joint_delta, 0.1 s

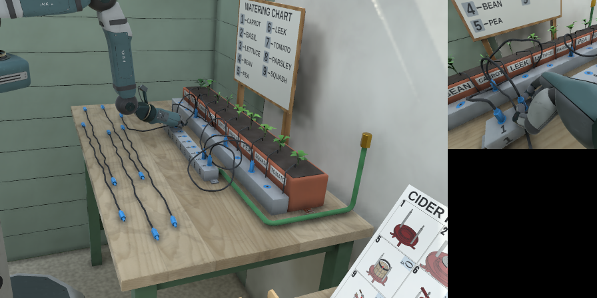R joints 31 72 102 -55 69, 604 -280 864, 80 18 -58, 19 -98 -4, 2, tips 18 35 105, 18 59 109, 7 45 62. Torso joints 771. Base. Camera -662 -1162 1427, 81 43 -39, 49 -87 6

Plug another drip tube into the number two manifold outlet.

R503487518495501507t500494501i500507500m500499501 B500500500
